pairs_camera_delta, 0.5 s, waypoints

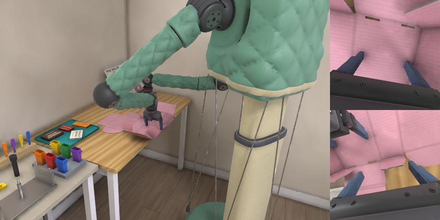R -119 -13 1814, -1 95 32, -90 -15 41, 110. L -74 107 1727, 8 80 60, 90 20 -40, 100. Base. Camera 798, 3 -92 -39

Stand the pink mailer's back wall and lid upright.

R: position x=-8 y=+29 z=+13 rotation rx=+0.0 ry=-1.3 rz=-0.8 | L: position x=+1 y=+5 z=+1 rotation rx=-0.4 ry=-0.3 rz=+0.0 grip=+1 | base forward=+0 left=+0 turn_left=+0.0
